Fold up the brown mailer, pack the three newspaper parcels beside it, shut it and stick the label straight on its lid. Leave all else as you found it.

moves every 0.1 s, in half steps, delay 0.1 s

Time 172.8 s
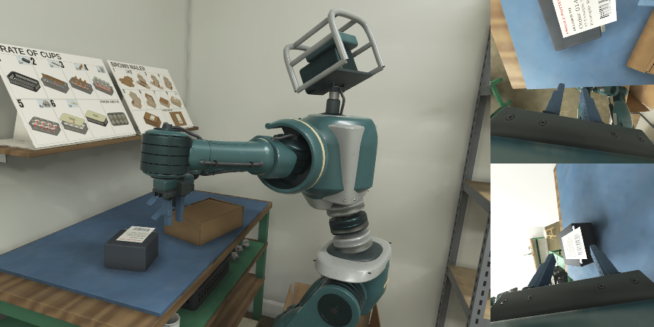C511 R433598517451552430506582557065e528561586 L458590480500600500557500582030e468529406

R501498498
hold
R496506495
R484524480
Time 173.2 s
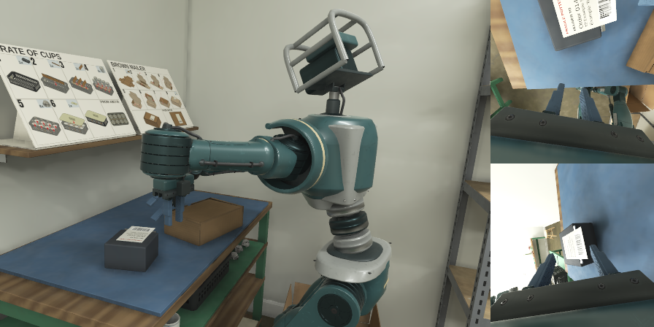C511 R433598517451552430506582557065e529562586 L458590480500600500557500582030e468529406

R475538465
R474536460
R477526466
R486514481
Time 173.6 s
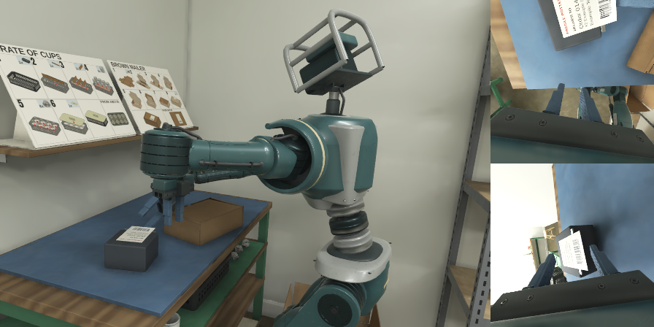C511 R429605510451552430506582557065e525565577 L458590480500600500557500582030e468529406

hold
hold
R500498500500500500496
hold
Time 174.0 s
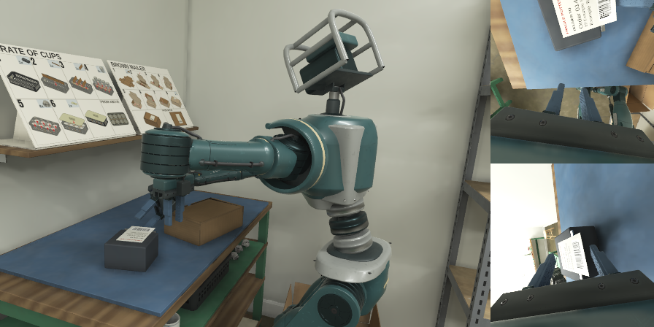C511 R427606508451552430506582557065e524566572 L458590480500600500557500582030e468529406

R500500500500500500496
R500500500500500500496
hold
R500500500500500500496
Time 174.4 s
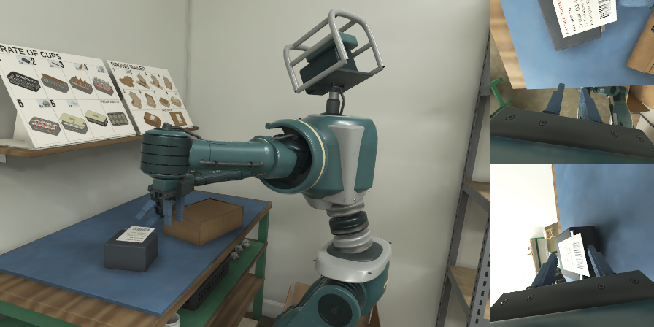C511 R427606508451552430506582557057e524566572 L458590480500600500557500582030e468529406

hold
R500500500500500500496
hold
R500500500500500500496
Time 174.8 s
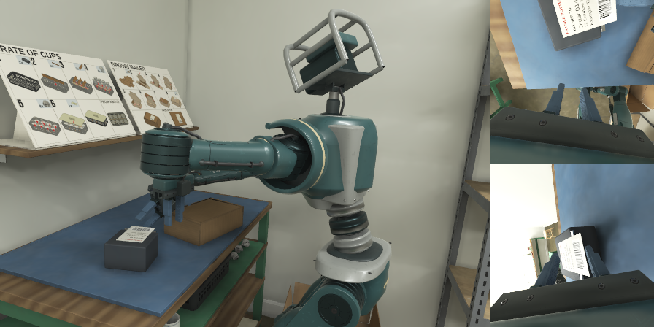C511 R427606508451552430506582557049e524566572 L458590480500600500557500582030e468529406

hold
R500500500500500500496
hold
R500500500500500500496
